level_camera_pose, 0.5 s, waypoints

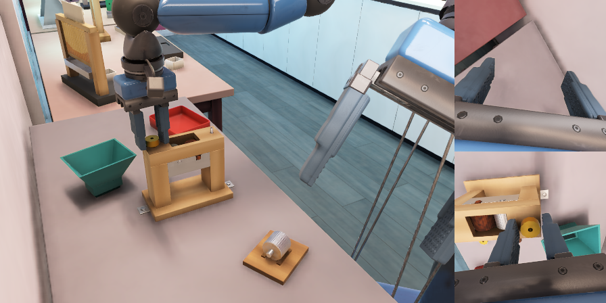R -141 348 632, 0 100 0, -85 0 -53, 34. L 107 183 229, -50 81 -30, -85 -40 34, 94. Base. Camera 504, 0 51 86, 100 1 0
R465587408500600500415500447034 L527546307450581470415460534094 B500500500

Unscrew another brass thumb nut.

R465587408500600500415500552034
